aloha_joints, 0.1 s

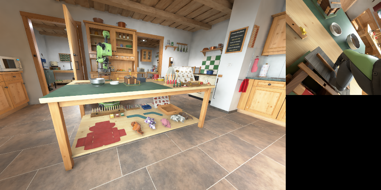R joints 22 23 70 -81 17, 497 -409 898, -38 -10 -92, 82 -50 -29, 0, tips 18 35 107, 19 55 108, 7 44 65, -10 43 57. Torso joints 847. Base. Camera 1954 -1386 988, -54 79 -27, 82 57 2
[0.383, 0.399, 1.229, -1.409, 0.302, 0.00, 0.018, 0.035, 0.107, 0.019, 0.055, 0.108, 0.007, 0.044, 0.065, -0.010, 0.043, 0.057, 0.847, 0.000, 0.000, 0.000]

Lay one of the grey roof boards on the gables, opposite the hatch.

[0.417, 0.383, 1.125, -1.370, 0.239, 0.00, 0.019, 0.039, 0.105, 0.019, 0.051, 0.105, 0.007, 0.044, 0.065, -0.010, 0.043, 0.057, 0.847, 0.000, 0.000, -0.001]
